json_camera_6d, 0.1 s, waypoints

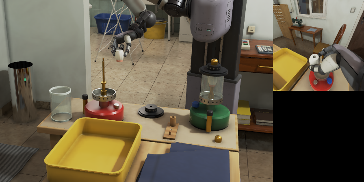R -65 -144 1532, -7 90 -44, -100 -5 6, 16, tips 13 19 104, 13 60 105, 5 37 58, -8 34 51. Base. Camera 720, 2 -93 -37
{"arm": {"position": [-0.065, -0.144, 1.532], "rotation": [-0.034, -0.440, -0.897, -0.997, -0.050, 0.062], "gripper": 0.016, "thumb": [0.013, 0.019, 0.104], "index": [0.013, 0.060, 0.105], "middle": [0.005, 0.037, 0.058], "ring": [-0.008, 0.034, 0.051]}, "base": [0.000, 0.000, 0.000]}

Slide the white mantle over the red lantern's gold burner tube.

{"arm": {"position": [-0.121, -0.173, 1.533], "rotation": [-0.056, -0.442, -0.895, -0.994, -0.063, 0.094], "gripper": 0.002, "thumb": [0.013, 0.023, 0.104], "index": [0.013, 0.055, 0.104], "middle": [0.005, 0.037, 0.058], "ring": [-0.008, 0.034, 0.052]}, "base": [0.000, 0.000, 0.000]}
